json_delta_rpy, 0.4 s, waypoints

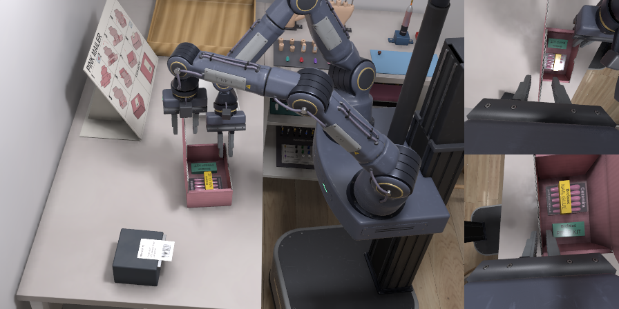R 455 -66 61, 1 42 -91, 100 -3 0, 17. L 581 0 228, -1 0 -100, -100 3 1, 40. Base. Camera 705 1253 1393, -14 -69 -71, -99 15 5

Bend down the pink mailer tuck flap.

{"right": {"position": {"x": 0.0, "y": 2.8, "z": -6.6}, "rotation": {"roll": 0.1, "pitch": -0.1, "yaw": -0.1}, "grip": 0.00}, "left": {"position": {"x": -0.2, "y": -0.2, "z": -6.5}, "grip": 0.00}}
